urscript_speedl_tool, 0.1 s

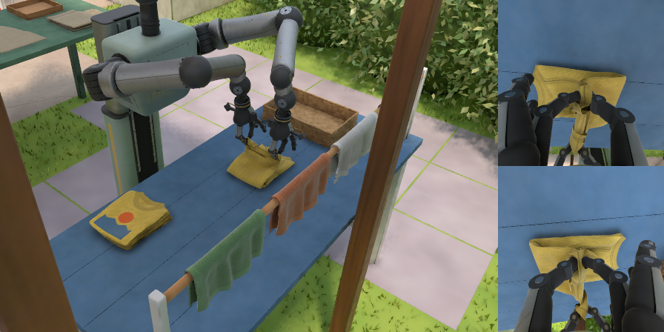R 24 1022 1499, 14 99 1, 60 -9 79, 2, tips 0 -11 145, 23 90 139, 0 8 145, -23 84 142. L 138 1022 1407, -4 100 1, -61 -2 -79, 2, tips 0 13 144, 23 -78 145, 0 -7 144, -23 -78 145. Base. Camera 1908, 2 61 79, 100 -3 0

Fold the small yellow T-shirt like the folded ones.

speedl(in_tool([-0.005, 0.090, 0.083, 0.00, 0.00, 0.00]), a=5) # right
rq_move(254) # right
set_thumb([0.000, 0.000, 0.000]) # right
set_index([0.000, 0.000, 0.000]) # right
set_middle([0.000, 0.000, 0.000]) # right
set_ring([0.000, 0.000, 0.000]) # right
speedl(in_tool([0.010, -0.090, 0.063, -0.07, -0.02, 0.01]), a=5) # left
rq_move(255) # left
set_thumb([0.000, 0.000, 0.000]) # left
set_index([0.000, 0.000, 0.000]) # left
set_middle([0.000, 0.000, 0.000]) # left
set_ring([0.000, 0.000, 0.000]) # left
set_base([0.000, 0.000, 0.00])
